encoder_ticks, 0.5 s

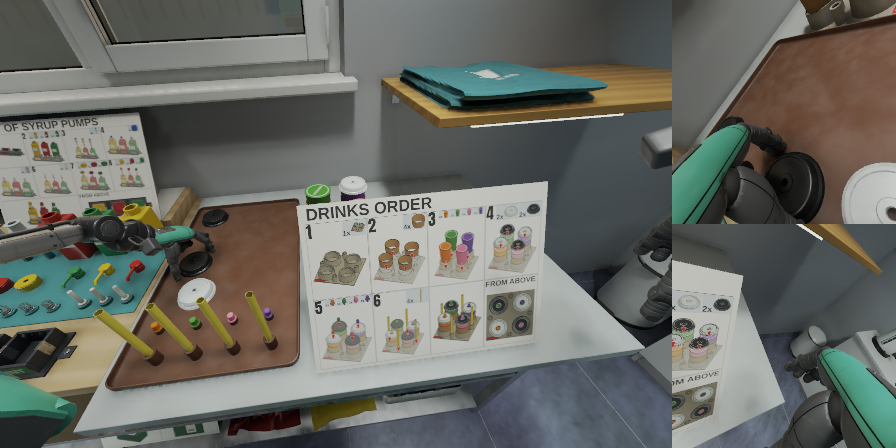R joints 76 77 -48 136 64 -102 76, 426 -284 235, 0 0 -100, 89 -46 0, 96, tips 15 -12 123, 21 106 124, 4 106 125, -13 107 122, -28 104 102. L joints 64 96 -80 96 101 -29 -15, 456 513 18, 1 0 -100, -99 15 -1, 90, tips 15 6 125, 23 -99 125, 7 -100 125, -10 -40 66, -21 -39 59. Torso joints 224. Base. Camera 151 24 484, 73 23 -64, 27 -96 -4
2918,2925,1498,3595,2771,893,2914,96,15,-12,123,21,106,124,4,106,125,-13,107,122,-28,104,102,2778,3141,1140,3144,3196,1718,1872,90,15,6,125,23,-99,125,7,-100,125,-10,-40,66,-21,-39,59,224,0,0,2048

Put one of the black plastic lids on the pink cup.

2918,2926,1498,3595,2771,893,2914,96,15,-12,123,21,106,124,4,106,125,-13,107,122,-28,104,102,2779,3142,1141,3144,3196,1718,1872,59,15,-2,124,23,-87,125,6,-87,125,-10,-40,66,-21,-39,59,224,0,0,2048
